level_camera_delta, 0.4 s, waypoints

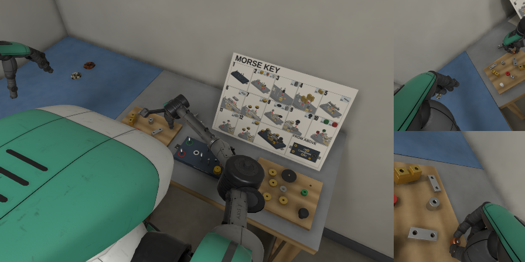R -97 819 722, 0 100 0, -22 0 97, 1, tips 15 35 124, 17 59 125, 7 44 72, -10 40 64, -21 39 57. L -437 491 584, 0 100 0, -44 0 -90, 96, tips 15 12 123, 21 -106 124, 4 -106 125, -13 -107 122, -28 -104 102. Base. Camera 849, 0 77 64, 100 -1 0

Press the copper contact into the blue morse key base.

R500495500500500500499t504528487i504475488m500500495r500500495l501500497 L500500500 B500500500
